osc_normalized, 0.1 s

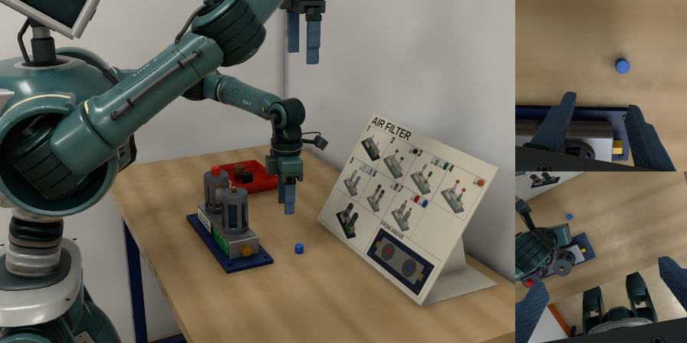R 480 -27 477, 0 0 -100, 0 -100 0, 110. L 487 111 113, -1 0 -100, -3 -100 0, 50. Base. Camera 156 -1096 674, 20 91 -36, 98 -22 -1

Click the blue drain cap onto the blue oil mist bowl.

[0.000, 0.000, 0.000, 0.000, 0.000, 0.000, -1.00, 0.034, -0.035, -0.089, 0.000, 0.000, 0.000, 0.10, 0.000, 0.000, 0.000]
